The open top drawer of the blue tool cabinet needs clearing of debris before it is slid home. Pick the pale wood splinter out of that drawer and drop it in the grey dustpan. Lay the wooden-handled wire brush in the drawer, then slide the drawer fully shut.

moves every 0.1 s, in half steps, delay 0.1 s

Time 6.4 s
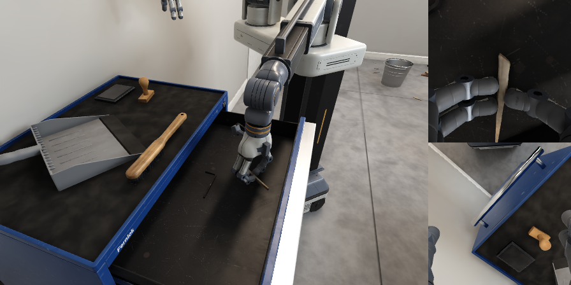C536 R463547503500600500541500409126t500425646i512574647m488574647e479495519 L524627384496600498581504558005t500513629i512491630m488491630e537562408

L429410516487520513500
L421414517487520513500
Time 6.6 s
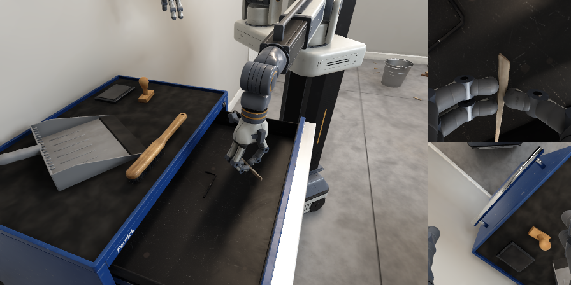C536 R463547503500600500541500409126t500425646i512574647m488574647e479495519 L516616385490599493585512551005t500513629i512491630m488491630e533551413

L415420517487520513500
L411426520487520513500
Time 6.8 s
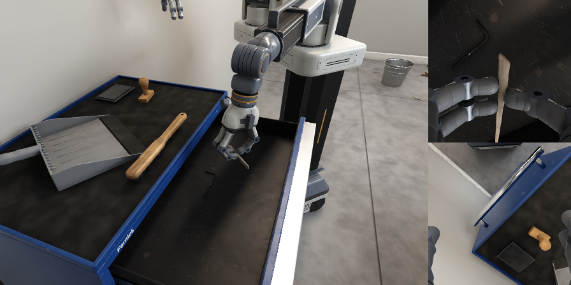C536 R463547503500600500541500409126t500425646i512574647m488574647e479495519 L508608386486598490588517544005t500513629i512491630m488491630e528545416

L409428520487520511500
L407430520485518511500
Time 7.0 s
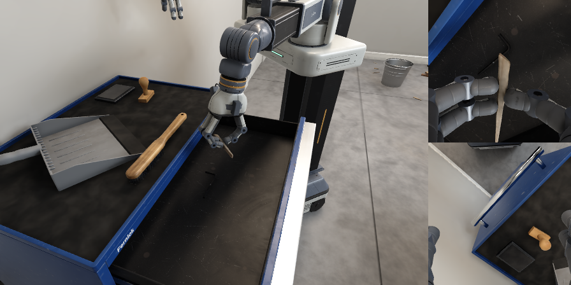C536 R463547503500600500541500409126t500425646i512574647m488574647e479495519 L501602388482598487589522539005t500513629i512491630m488491630e526542417

L407430520485518511500
L409432520485518511500
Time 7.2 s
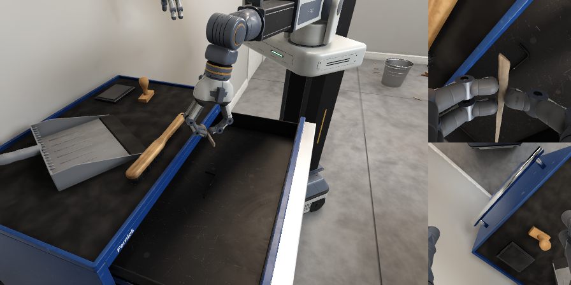C536 R463547503500600500541500409126t500425646i512574647m488574647e479495519 L489594390476596483591528530005t500513629i512491630m488491630e517535422

L409430518485518511500
L407430520485518509500
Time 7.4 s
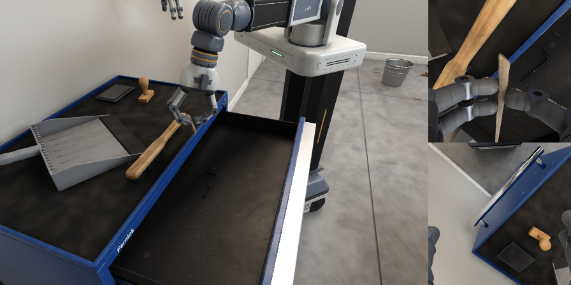C536 R463547503500600500541500409126t500425646i512574647m488574647e479495519 L482588391473594480592531525005t500513629i512491630m488491630e514533423

L407430520485518509500
L409430520483518510500
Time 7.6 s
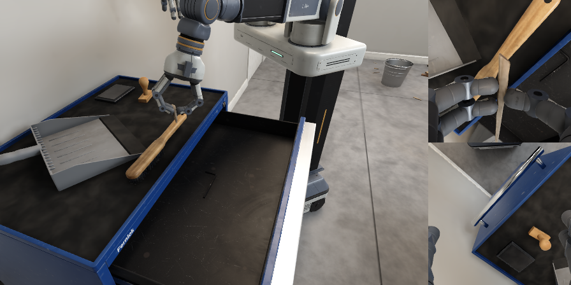C536 R463547503500600500541500409126t500425646i512574647m488574647e479495519 L472582393469592477592535517005t500513629i512491630m488491630e508528426

L409432518483516510500
L407432520483516510500
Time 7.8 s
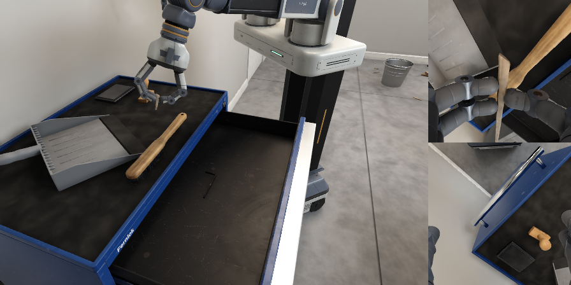C536 R463547503500600500541500409126t500425646i512574647m488574647e479495519 L463575394464590474592539509005t500513629i512491630m488491630e502524429

L401442519481518510500
L399454517481518510500
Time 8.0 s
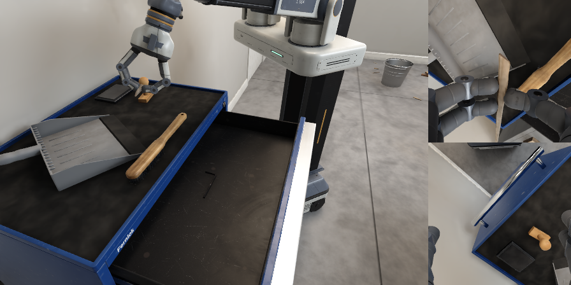C536 R463547503500600500541500409126t500425646i512574647m488574647e479495519 L451567396459586470590543500005t500513629i512491630m488491630e492518433

L397486513481516510500
L400520507483514508500
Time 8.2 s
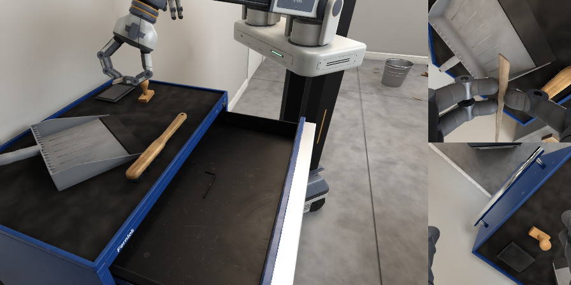C536 R463547503500600500541500409126t500425646i512574647m488574647e479495519 L440563398455583467589545491005t500513629i512491630m488491630e485517434

L418560501486510505500
L439586493490506505500
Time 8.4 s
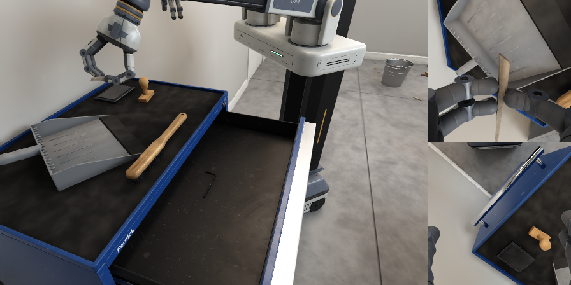C536 R463547503500600500541500409126t500425646i512574647m488574647e479495519 L430566398452580464587546484005t500513629i512491630m488491630e478523435

L461604489
L475606488498502502500i500503499m500504497
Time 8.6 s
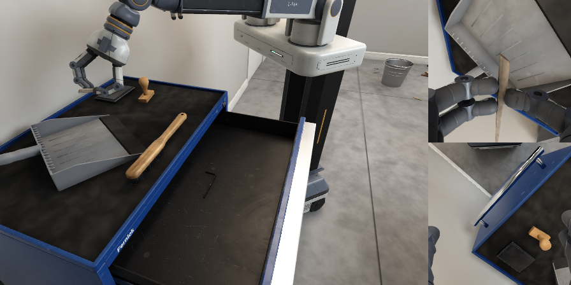C536 R463547503500600500541500409126t500425646i512574647m488574647e479495519 L425573397450579463587546482005t500513629i512491630m488491630e476528435

L483596489
L487578491
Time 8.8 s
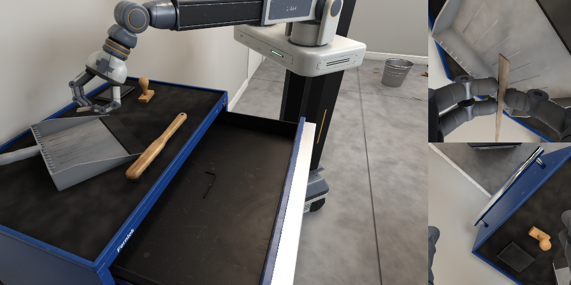C536 R463547503500600500541500409126t500425646i512574647m488574647e479495519 L421587396450578463586547481005t500513629i512491630m488491630e472542433

L491556493
L496536496
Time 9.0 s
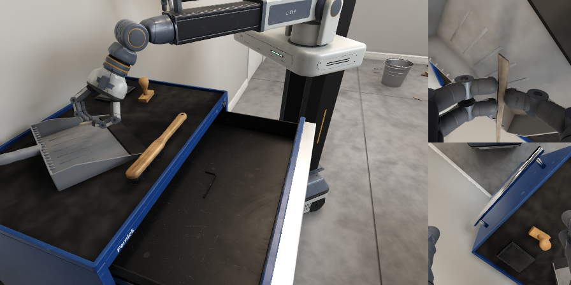C536 R463547503500600500541500409126t500425646i512574647m488574647e479495519 L420594395449578463586547481005t500513629i512491630m488492630e472545433

L498518500
hold
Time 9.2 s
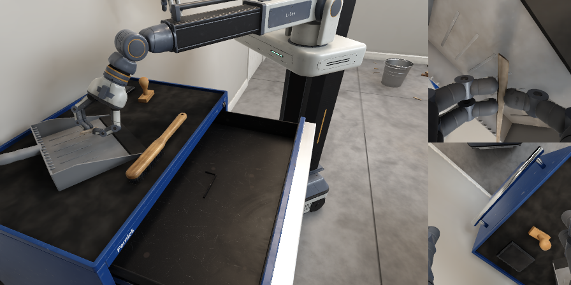C536 R463547503500600500541500409126t500425646i512574647m488574647e479495519 L419599394449578463586547481005t500513629i512491630m488492630e471550432

hold
hold
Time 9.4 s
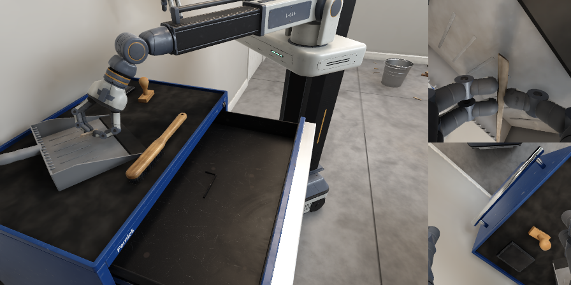C536 R463547503500600500541500409126t500425646i512574647m488574647e479495519 L419599394449578463586547481005t500513629i512491630m488492630e471550432

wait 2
L504492502
hold
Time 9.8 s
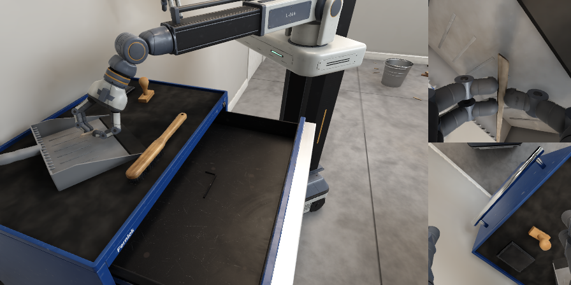C536 R463547503500600500541500409126t500425646i512574647m488574647e479495519 L419599394449578463586547481005t500513629i512491630m488492630e471550432

hold
hold
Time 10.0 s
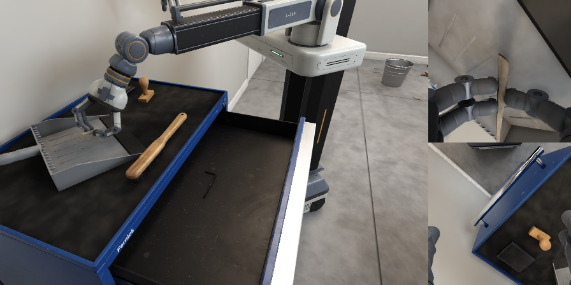C536 R463547503500600500541500409126t500425646i512574647m488574647e479495519 L420599394449578463586547481005t500513629i512491630m488492630e471549432

Lt500498499i500503499m500502499
Lt500499500i500501500m500501500
Lt500501500i500499500m500499500
